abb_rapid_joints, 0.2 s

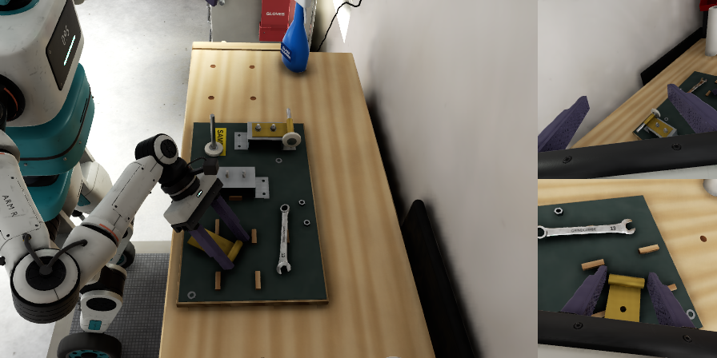R joints 67 60 -82 130 -145 95 93, 473 -313 921, 54 -33 -77, -44 -90 8, 66. L joints 56 48 -10 134 -109 83 17, 476 154 1256, 76 -55 -34, -62 -77 -15, 128. Torso joints 379. Base. Camera 466 -831 1747, 8 65 -76, 100 -6 5
T_ROB_R: MoveAbsJ [67.0,60.3,-82.4,129.8,-145.4,94.8,92.7], vmax, fine, tool0;
T_ROB_R: g_MoveTo 66.1;
T_ROB_L: MoveAbsJ [56.0,47.5,-10.5,134.1,-109.4,82.7,17.2], vmax, fine, tool0;
T_ROB_L: g_MoveTo 128.0;
Set_torso [378.7];
Set_base [0.0,0.0,0.0];

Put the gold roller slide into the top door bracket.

T_ROB_R: MoveAbsJ [66.8,60.3,-82.5,129.7,-145.7,94.5,92.8], vmax, fine, tool0;
T_ROB_R: g_MoveTo 26.1;
Set_base [0.1,0.0,0.0];
